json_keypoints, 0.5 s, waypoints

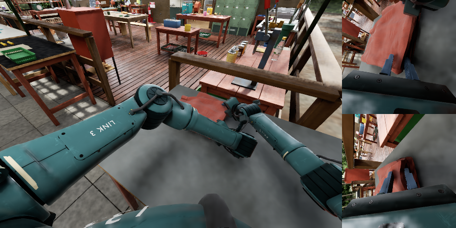R 751 -114 833, 80 27 -54, -25 -68 -69, 30. L 563 -53 839, 75 34 -57, -23 -68 -70, 30. Base. Head 15 42. Camera 110 22 1309, 72 19 -67, 26 -97 0
{"right": {"points": [655.8, -146.6, 898.1, 757.4, -97.5, 850.3, 745.1, -131.5, 815.5]}, "left": {"points": [473.5, -93.0, 908.3, 557.2, -69.5, 821.9, 568.8, -35.7, 856.7]}, "base": [0.0, 0.0, 0.000], "head": [0.261, 0.733]}

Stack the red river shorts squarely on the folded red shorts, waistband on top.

{"right": {"points": [656.2, -146.3, 900.6, 758.3, -97.6, 853.3, 746.3, -131.9, 818.8]}, "left": {"points": [474.2, -93.4, 912.0, 557.9, -69.9, 825.5, 569.5, -36.1, 860.4]}, "base": [0.1, 0.3, 0.000]}
